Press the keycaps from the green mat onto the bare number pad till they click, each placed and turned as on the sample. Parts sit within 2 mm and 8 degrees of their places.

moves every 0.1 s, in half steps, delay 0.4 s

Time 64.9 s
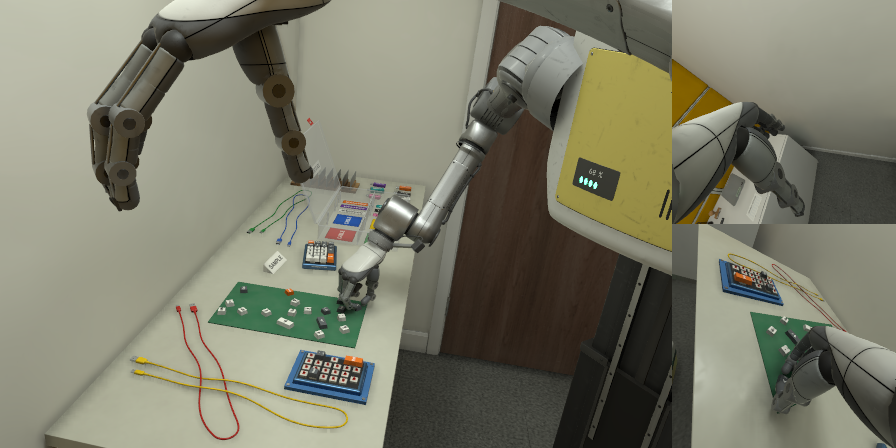C523 R525670531502600501419502442006t517535623i518566624m507547580r489544571e598555566 L481529342500600500588500548104t509510633i525388635m506387635r489387631e569507298

hold
Rt501506498i501494498m500500497r500500497
Rt501507497m500500497r500500497
hold
Rt501508497i501493497m500500497r500500497
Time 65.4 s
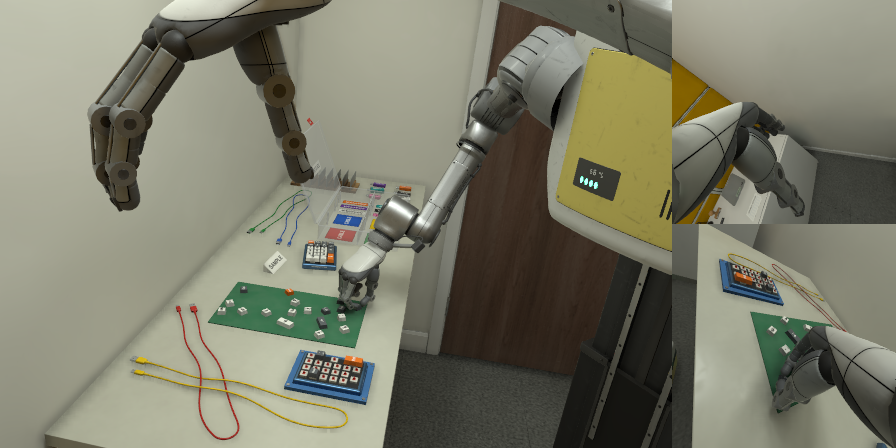C523 R525670531502600501419502442001t518538623i519563624m507547579r489544570e598555566 L481529342500600500587500548104t509510633i525388635m506387635r489387631e569507298

Rt501508497m500500497r500501497
R502496498
R502488498t501508497m500500497r500501497
R500476498500498500500
R499466492500492500500t501508497m500500497r500501498
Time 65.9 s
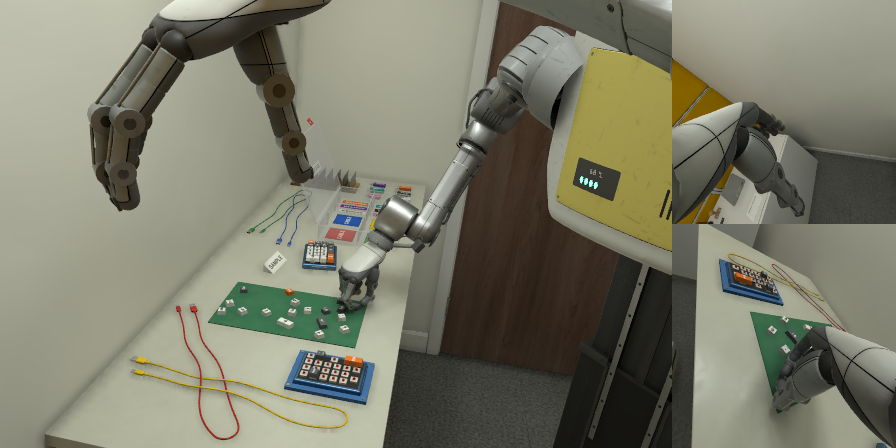C523 R525670531501600501419502442001t518538623i519563624m507548574r489544566e598555566 L481529342500600500587500548104t509510633i525388635m506387635r489387631e569507298

R496462483500482500500
R491462466500464500500t501508497m500501498r500501499
R484466453500448500500
R480480445500438500500
R480492443498436500500
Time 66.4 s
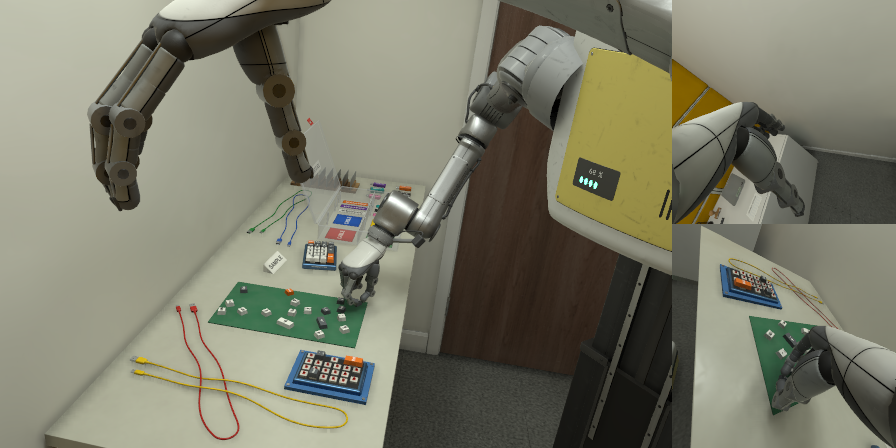C523 R525666530502600501420502440001t518538623i519563624m507548570r489545562e597551567 L481529342500600500587500548104t509510633i525388635m506387635r489387631e569507298

R480496441498434500500
R480496441500434500500
R480496441500432498500
R480496445500434498500
R478496444498434498500
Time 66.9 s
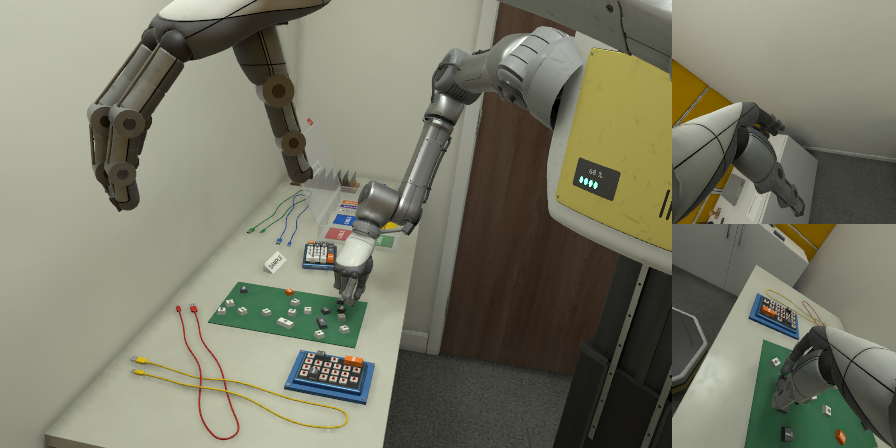C523 R521660518500600502454502411001t518538623i519563624m507549568r489546561e572540570 L481529342500600500587500548104t509510633i525388635m506387635r489387631e569507298

R480496443498432498500
R480496443500432498500
R480498441500432498500e424530449
R480498441500434498500
R480498441502434498500
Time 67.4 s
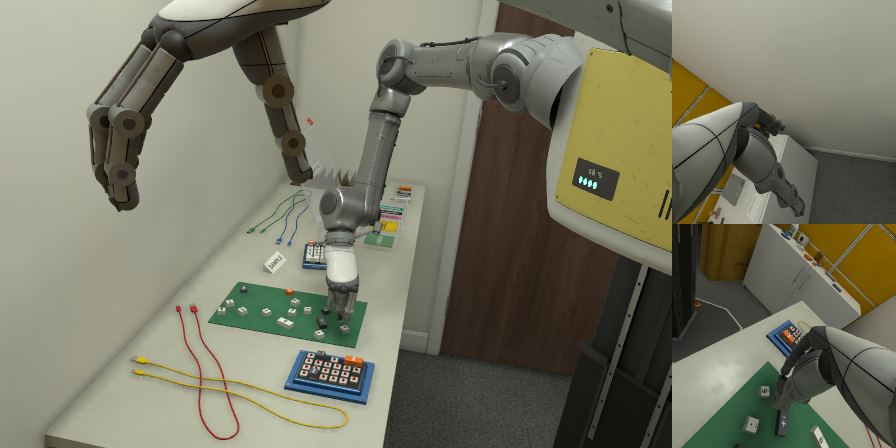C523 R516660504499600502506502400001t518538623i519563624m507549568r489546561e539536561 L481529342500600500587500548104t509510633i525388635m506387635r489387631e569507298

R478498440502432500500
R476498440500432498500
R478502440500436498500
R481506445502442500500
R488508458502456500500
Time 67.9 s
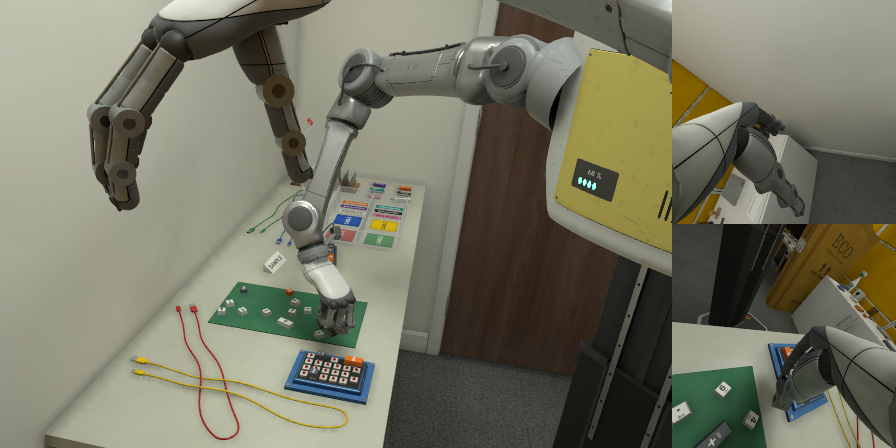C523 R510660488498600501566502425001t518538623i519563624m507549568r489546561e520542548 L481529342500600500587500548104t509510633i525388635m506387635r489387631e569507298

R492508473502472500500
R498506486500486500500
R501504494
hold
hold
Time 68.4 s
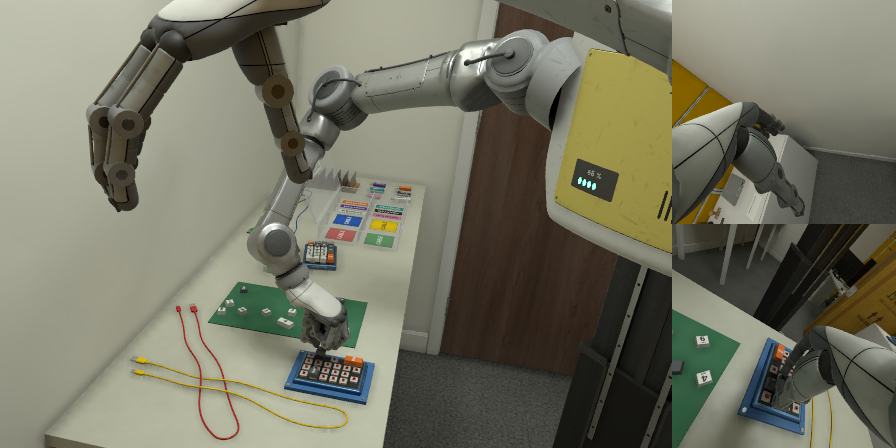C523 R504661475498600500595502468001t518538623i519563624m507549568r489546561e507551532 L481529341500600500587500548104t509510633i525388635m506387635r489387631e569507298

hold
R502498500506500497500
R501498504509502495500
R500500502506502497500
R502504500
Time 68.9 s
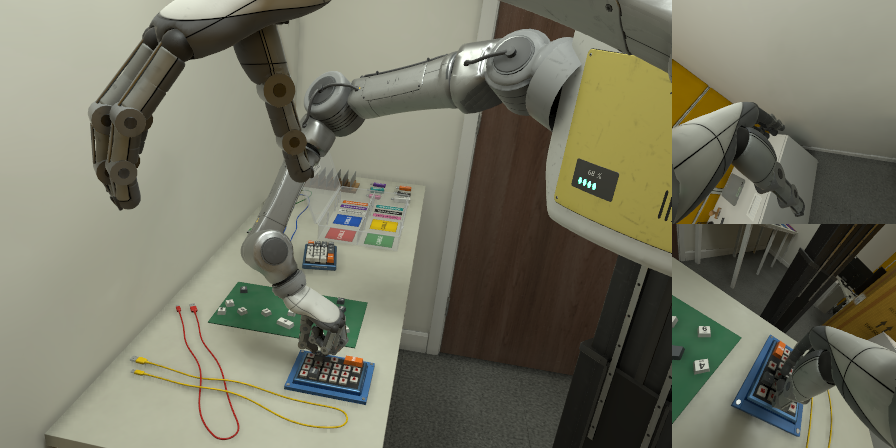C523 R503662473498600500597502474001t518538623i519563624m507549568r489546561e505552530 L481529342500600500587500548104t509510633i525388635m506387635r489387631e569507298

R504506499
R504508501
R502508500
R502506500
hold
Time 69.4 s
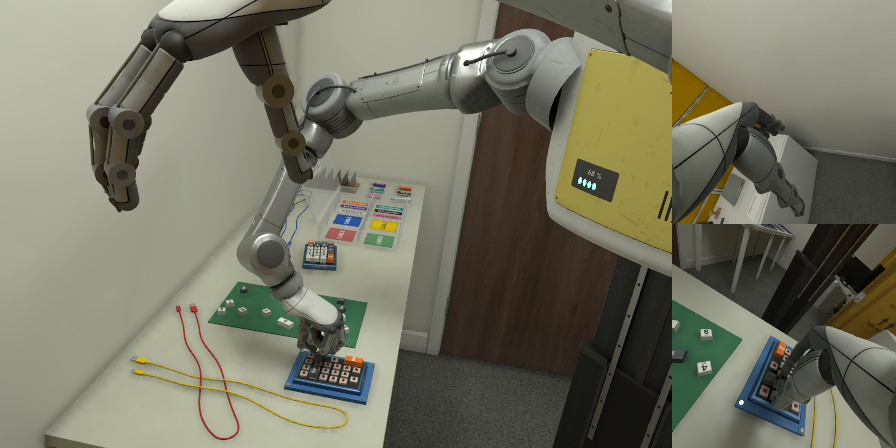C523 R503663474501600504596501473001t518538623i519563624m507549568r489546561e504553528 L481529342500600500587500548104t509510633i525388635m506387635r489387631e569507298

hold
hold
Rt500504499i500497499
R502496498t500499500i500499500
Ri500501500
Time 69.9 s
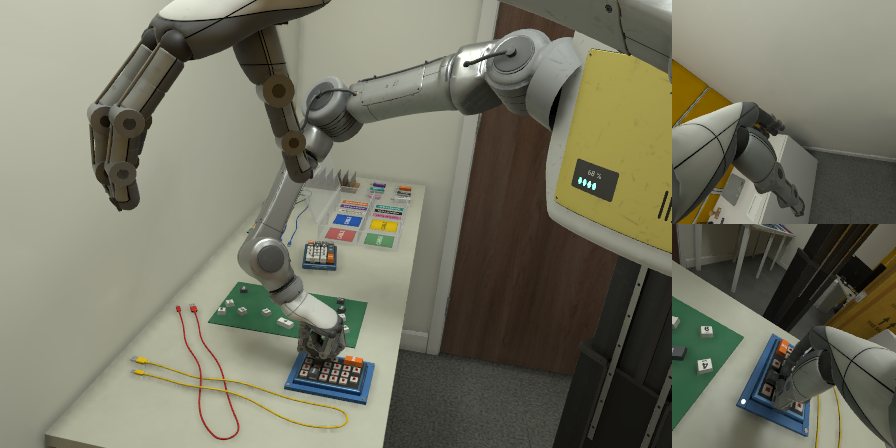C523 R503665474501600504596501473001t518538623i519563624m507549568r489546561e504555527 L481529342500600500588500548104t509510633i525388635m506387635r489387631e569507298

R504494499
R508490497t500498500i500503500m500499502r500499502
R513486492498500498500t499495500i499506500m500499506r500498505
R518490486492500487500t499494500m500498508r500499506
R522494485485500476500t499496500m500499508r500499506
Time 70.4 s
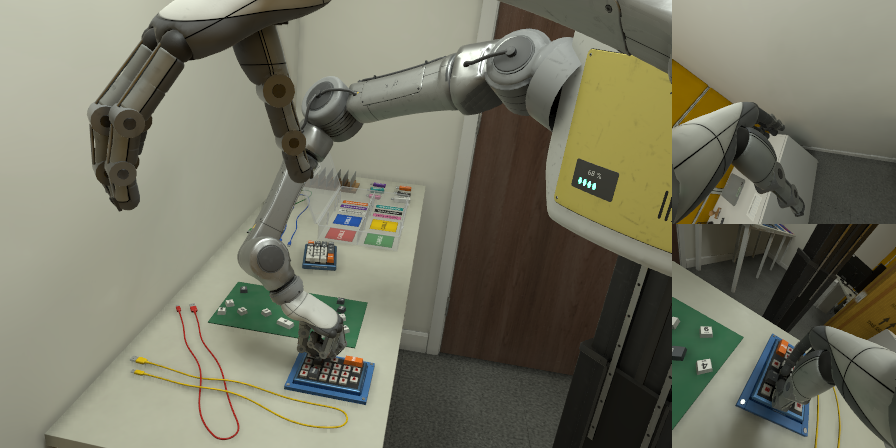C523 R503665474501600504596501473002t517538623i519563624m507549568r489546561e504555527 L481529342500600500587500548104t509510633i525388635m506387635r489387631e569507298

R518502490487500480500m499500506r500499505
R509508495m499501504r500499504
R504516499
R502520500
R504522501m500500501r500500501
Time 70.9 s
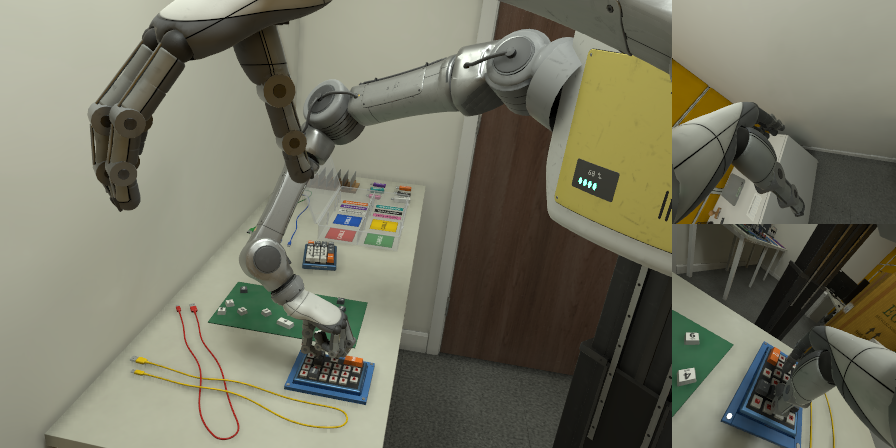C523 R507663471512599498596488474010t517532623i518570624m507546577r489544568e505556528 L481529342500600500587500548104t509510633i525388635m506387635r489387631e569507298

R506524501
R506522501500500498500t499497503
hold
Rt499496504
Rt499495505
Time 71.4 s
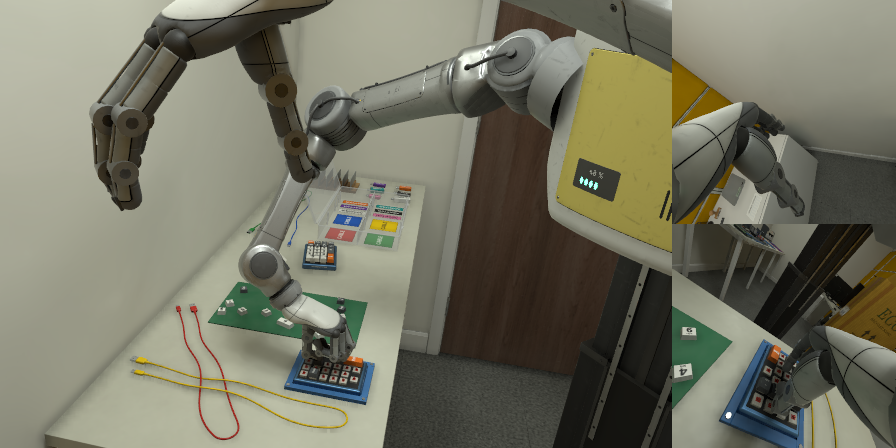C523 R507665471513599496596487474009t517534620i518570624m506547579r489544571e506559526 L482529341500600500587500548104t509510633i525388635m506387635r489387631e569507298

R510516501500500500500t498491506i500502500
R512494500504500515500t498489506
R512472502507500525500t498488506
R502466514505504521500t498489504
R494470529501510508500t500499500
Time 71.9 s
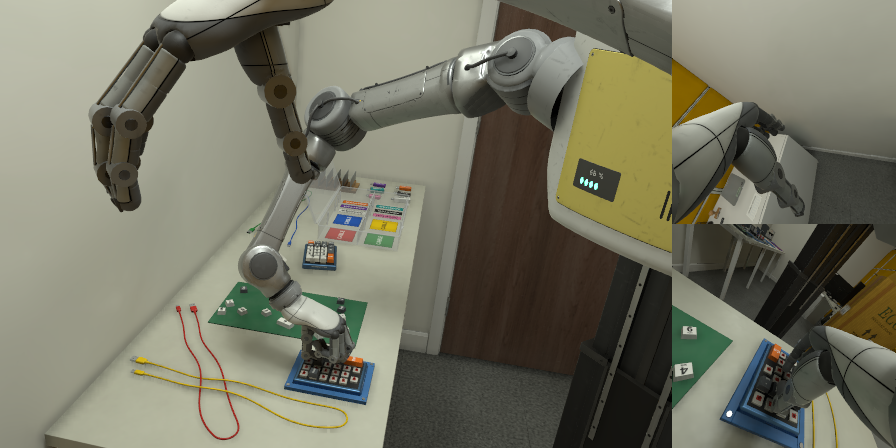C523 R507665471512599497596488473008t517535619i518570624m506547580r489544571e506559526 L482529341500600500588500548104t509510633i525388635m506387635r489387631e569507298

R486484559500518500500t501504498
R476494585500524500500t501506497
R471498603500530500500
R469498607500532500500
R468498611500534500500
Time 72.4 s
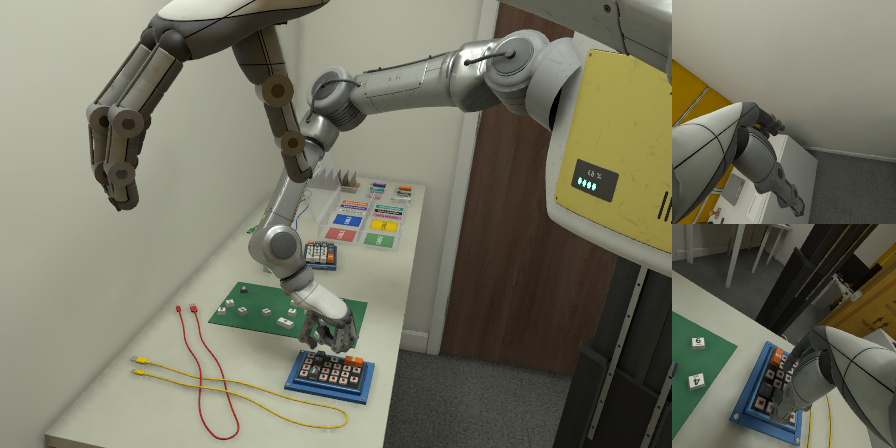C523 R506660475498600500595502469020t515524625i518572624m506547580r489544571e507550532 L481529342500600500588500548104t509510633i525388635m506387635r489387631e569507298

R469498609500534502500
R469500609500532502500
R469504609500532502500
R469512609502532502500
R469518609502532502500
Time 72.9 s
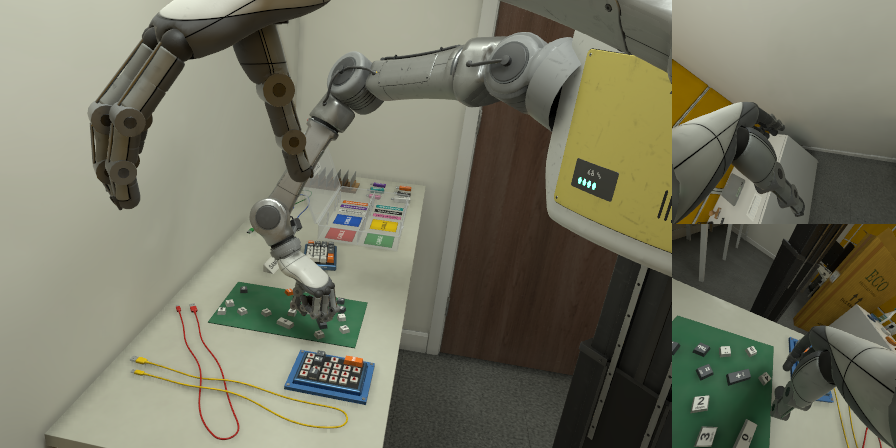C523 R499660500499600501584501446015t516529622i518572624m506547580r489544571e516544544 L481529342500600500588500548104t509510633i525388635m506387635r489387631e569507298

R469520605502532500500
R473520593502528500500
R480522568502522502500
R490520543502514502500
R497514518
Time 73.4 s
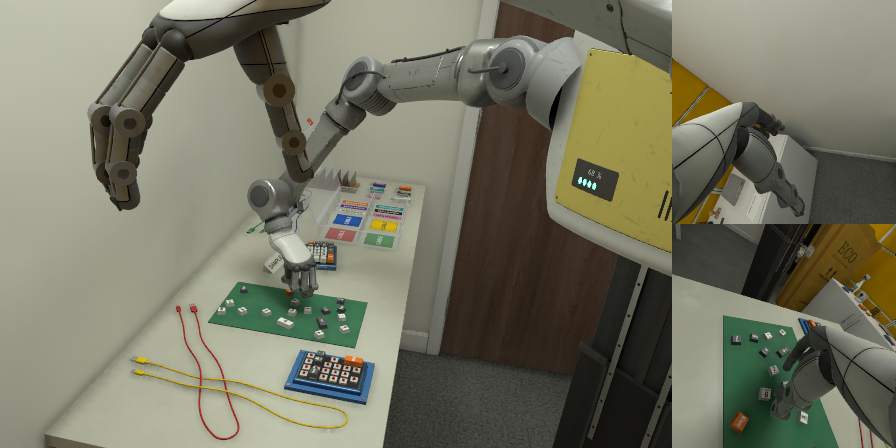C523 R489662531499600501562501422015t516529622i518572624m506547580r489544571e524546550 L481529342500600500587500548104t509510633i525388635m506387635r489387631e569507298

R502506502
R503502496
R502498498500500500500
hold
hold
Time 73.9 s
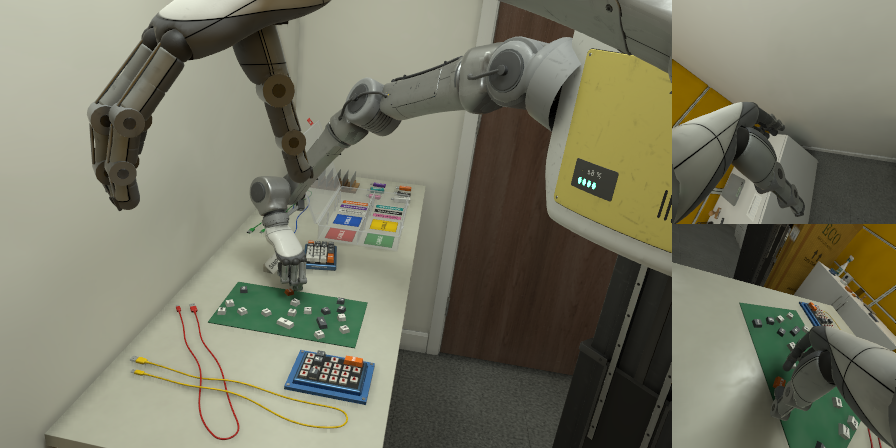C523 R484667545499600501551501414015t516529622i518572624m506547580r489544571e526556548 L481529342500600500588500548104t509510633i525388635m506387635r489387631e569507298

R504506499t500502500i500498500
R505514497t501505500i500494500
R503512496
R502506498t501505500i501494500
Rt501505500i501494499
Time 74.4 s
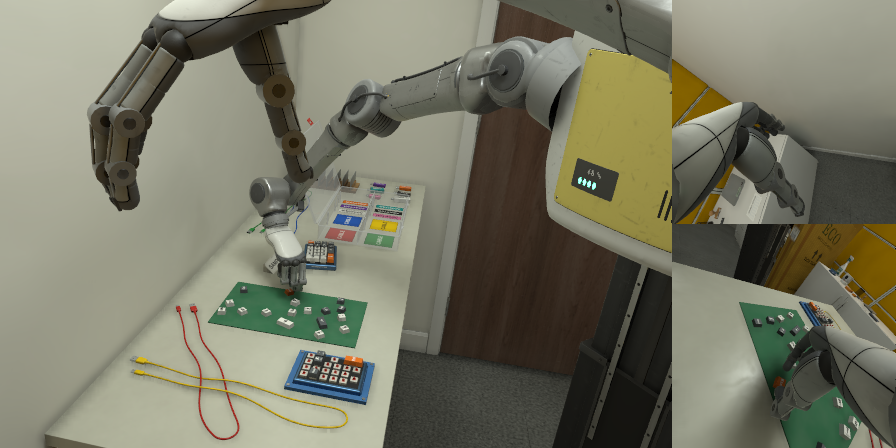C523 R484667545499600501551501414015t516529622i518572624m506547580r489544571e526557548 L481529342500600500587500548104t509510633i525388635m506387635r489387631e569507298

Rt501505500i501494499
Rt501505500i501494500
R502498498t501505500i500495500
Rt500502499i500498499
Rt500505498i500496497m500500498r500500497
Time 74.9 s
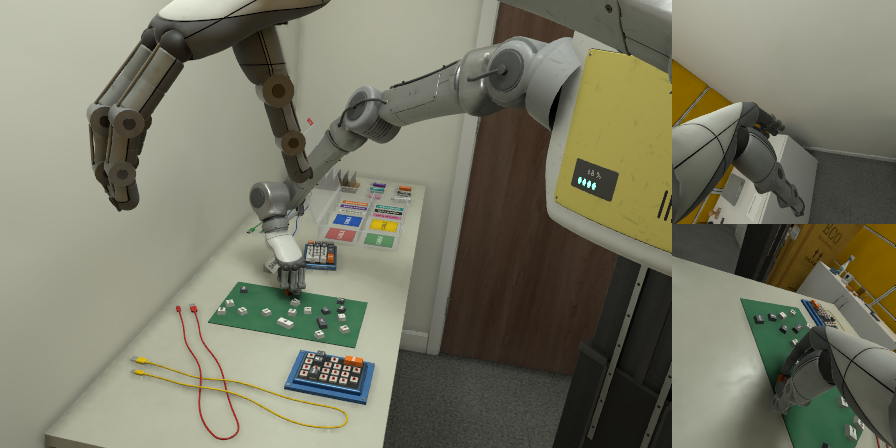C523 R484670545499600501551501414005t517535622i519565624m507547580r489544571e526560546 L481529342500600500587500548104t509510633i525388635m506387635r489387631e569507298

Rm500500496
Rt501507498i501494497r500500497
Rt501507498m500500497r500500497
Rt501508497i501493497m500500497r500500497
R504498499
R504494499t501509497i501492497m500500497r500501497
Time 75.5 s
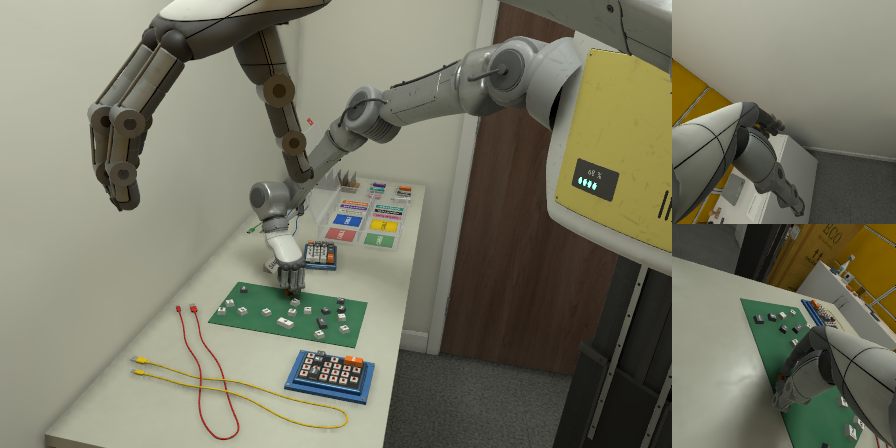C523 R484670545499600501551501414001t517537622i519563624m507547579r489544570e526560546 L481529342500600500587500548104t509510633i525388635m506387635r489387631e569507298

R504486501
R503476496t501508498m500500497r500501497
R504466484500504500500e494456511
R509460465500510500500t501508497m500500497r500501497e496442518
R515460433500518500500e503438523
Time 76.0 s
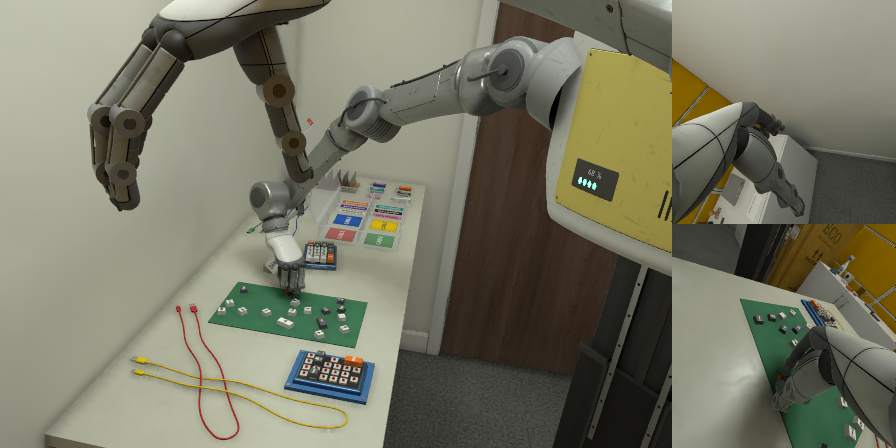C523 R485670544499600501551501414001t517537622i519562624m507547573r489544565e526559546 L481529342500600500587500548104t509510633i525388635m506387635r489387631e569507298

R519466406500526500500e513448524
R520478388498532500500t501508497m500501499r500501499e510460516
R521490382498534500500
R521496378498534502500
R521498378498534502500
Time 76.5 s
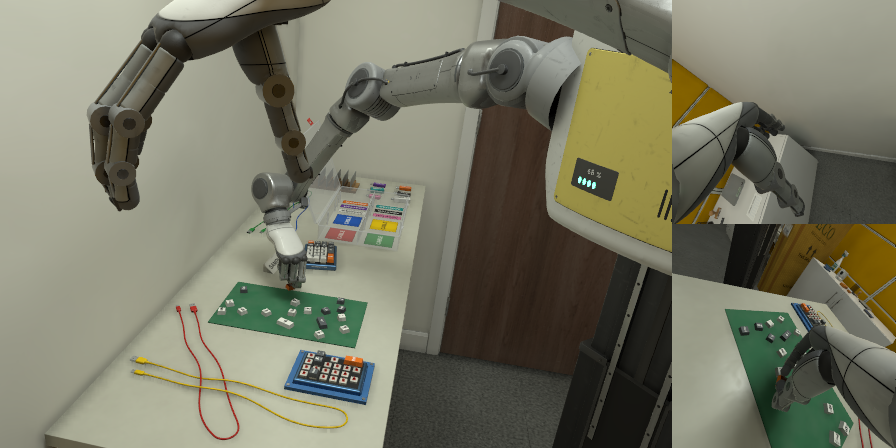C523 R486662537499600502545502411001t517538623i519562624m507547569r489545561e526547551 L481529342500600500587500548104t509510633i525388635m506387635r489387631e569507298

R521498378498534502500
R521498378498534500500
R521496376498536500500
R521496378498534502500
R520498384500532502500
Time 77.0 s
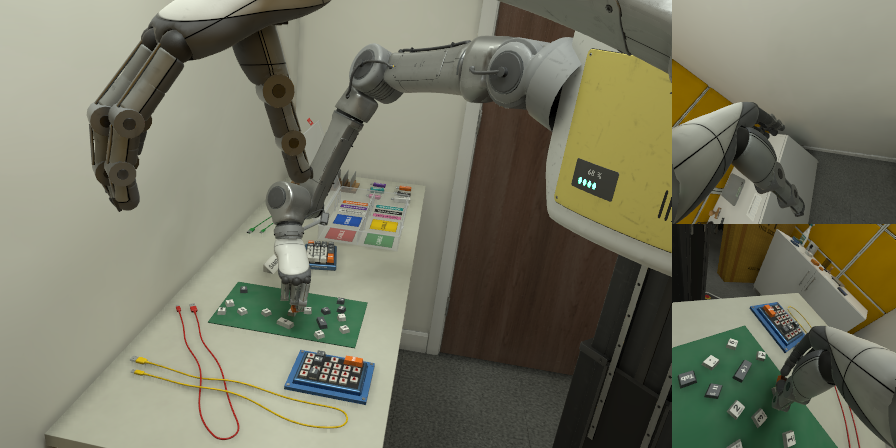C523 R491660507500600502517502401001t517538623i519562624m507548568r489546560e528540554 L481529342500600500587500548104t509510633i525388635m506387635r489387631e569507298

R519500396500530502500
R515506421498522502500
R511512451498514500500
R507512477t500508497m500501499
Rt500508497
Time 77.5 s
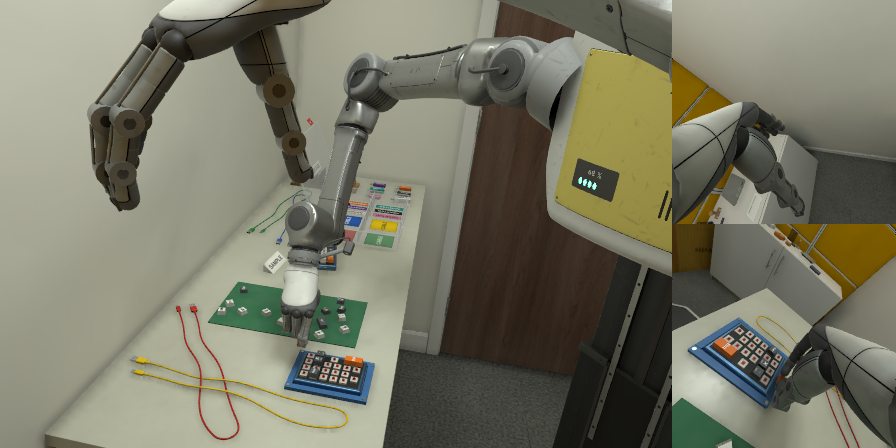C523 R496660476501600502486502401001t517538623i519562624m507548568r489546560e524544550 L481529342500600500587500548104t509510633i525388635m506387635r489387631e569507298

R502500500500500502500t500508497
Rt500508497
Rt500508497
Rt500508497
R502500498t500508497
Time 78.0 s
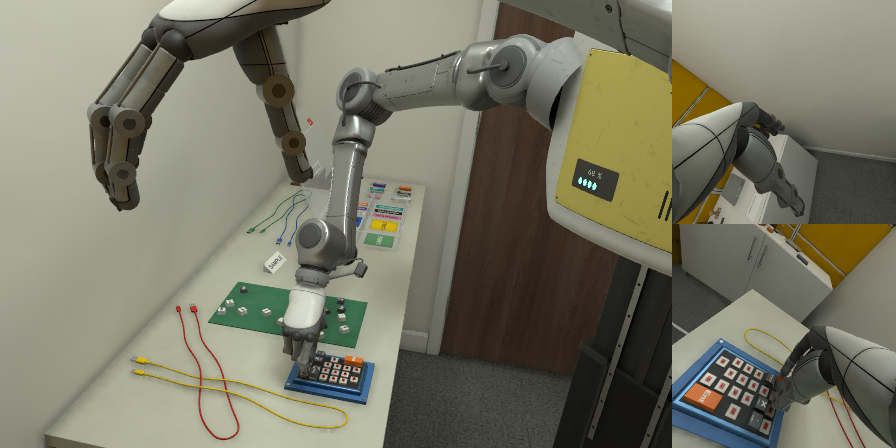C523 R498662464501600502474502403002t517538623i519562624m507549568r489546560e521551546 L481529342500600500587500548104t509510633i525388635m506387635r489387631e569507298

R500502498499504496500t500508497
R500504500495508493500t500508497
R500506500t500508497
R502506500498502498500t500508497
R502506500t500508497
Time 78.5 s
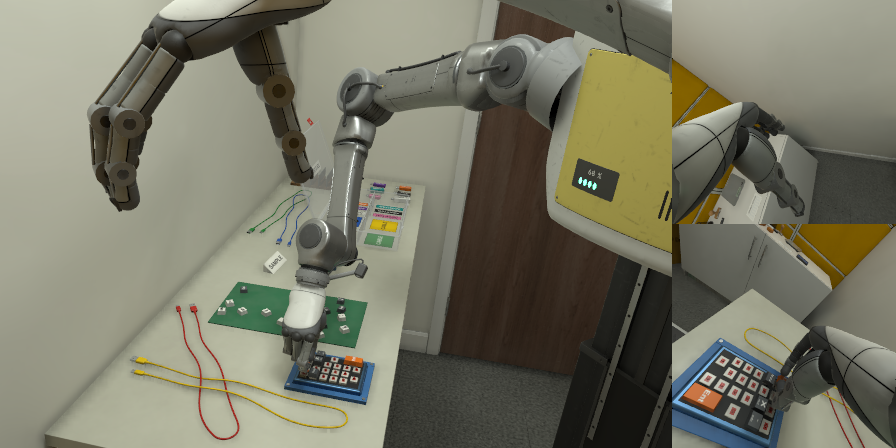C523 R498662464501600501474502403002t517538623i519562624m507549567r489546560e522551547 L481529342500600500587500548104t509510633i525388635m506387635r489387631e569507298

R502506498t500508497
Rt500508497
Rt500508497
Rt500508497
Rt500508497
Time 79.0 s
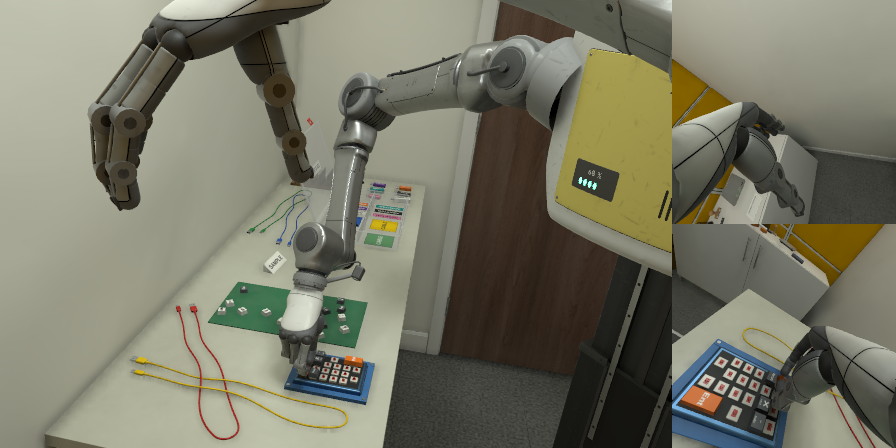C523 R497664464505600499471500404002t517538623i519562624m507549567r489546560e523553546 L481529342500600500588500548104t509510633i525388635m506387635r489387631e569507298

Rt500506498i501494497
Rt500502499i500498499
R502498500t500499500i500501500
R502496500
R502494500t500499500i500502500
R501490496t499497500i499504500m500499504r500499504
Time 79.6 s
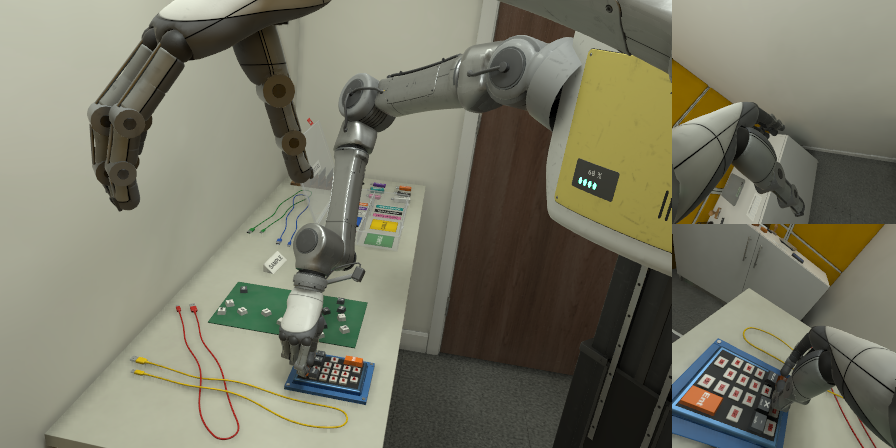C523 R497665464504600499471500404002t517537623i519562624m507549567r489546560e523554546 L481529342500600500587500548104t509510633i525388635m506387635r489387631e569507298

R497488490498500502500t499494500i499507500m500498508r500497507
R493490481486500510500t499496500m500499509r500497507
R491496479475500517500m500499508r500499506
R495502491480502513500m500500505r500500504
R500508500r500500503
